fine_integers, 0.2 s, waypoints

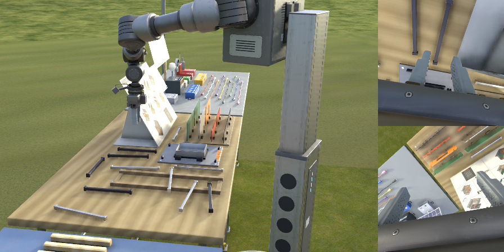R 434 -432 510, 2 0 -100, 2 100 0, 110. L 557 110 137, 0 0 -100, 36 -93 0, 34. Base. Camera -553 1608 708, 47 -83 -31, -87 -50 1
43404,-43153,50971,386,31245,14,11000,55748,11025,13717,-30878,-5721,-54,3429,0,0,0

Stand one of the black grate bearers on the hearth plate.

42104,-45942,50049,790,31044,16,11000,55728,11036,13702,-30877,-5719,-54,3429,4,0,0
